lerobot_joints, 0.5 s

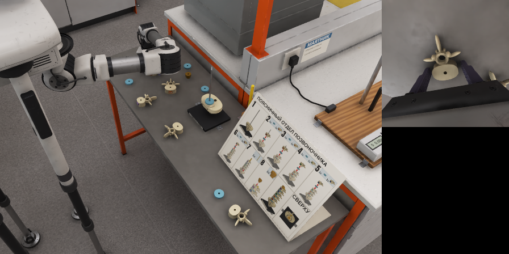R joints 24 89 -108 104 -96 73 35, 672 217 14, 0 0 -100, 72 -70 0, 72. Torso joints 623. Base. Camera 80 -1032 1171, 36 55 -75, 84 -54 1
{"j1.pos": 24.2, "j2.pos": 88.8, "j3.pos": -107.7, "j4.pos": 103.9, "j5.pos": -95.5, "j6.pos": 73.2, "j7.pos": 34.9, "grip.pos": 65, "t1.pos": 622.9, "forward.pos": 0.0, "left.pos": 0.0, "turn_left.pos": 0.0}

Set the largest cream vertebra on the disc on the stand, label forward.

{"j1.pos": 24.2, "j2.pos": 88.8, "j3.pos": -107.7, "j4.pos": 103.9, "j5.pos": -95.5, "j6.pos": 73.2, "j7.pos": 35.3, "grip.pos": 60, "t1.pos": 622.9, "forward.pos": -0.1, "left.pos": 0.1, "turn_left.pos": 0.0}
